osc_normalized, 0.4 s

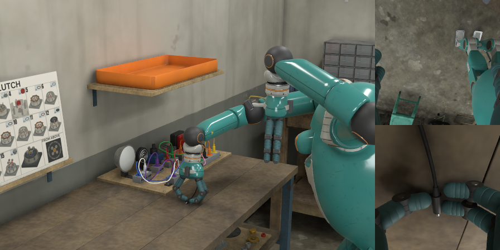R 548 42 0, 2 15 -99, -99 15 0, 11, tips 0 -15 129, 12 14 129, -12 12 130. L 232 371 325, 0 0 -100, 0 -100 0, 126, tips 0 75 145, 12 -74 147, -12 -74 147. Base. Camera 117 1714 752, 24 -93 -26, -97 -25 0

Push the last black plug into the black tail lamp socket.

[0.000, 0.000, 0.000, 0.000, 0.000, 0.000, 0.85, 0.000, -0.012, 0.001, 0.000, -0.021, -0.004, 0.000, 0.013, 0.002, 0.000, 0.000, 0.000, 0.000, 0.000, 0.000, -1.00, 0.000, 0.000, 0.000, 0.000, 0.000, 0.000, 0.000, 0.000, 0.000, 0.000, 0.000, 0.000]
